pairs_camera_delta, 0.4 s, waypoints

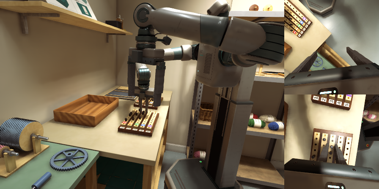R 10 108 1115, 1 87 49, 97 11 -20, 25. L 3 10 595, -5 96 27, 64 24 -74, 128. Base. Camera 1229, 5 -96 -26

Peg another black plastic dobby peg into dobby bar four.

R: position x=+1 y=-28 z=-3 rotation rx=-0.1 ry=+0.0 rz=+0.0 | L: position x=+0 y=+0 z=+0 rotation rx=-0.1 ry=+0.0 rz=+0.0 | base forward=+0 left=+0 turn_left=+0.0
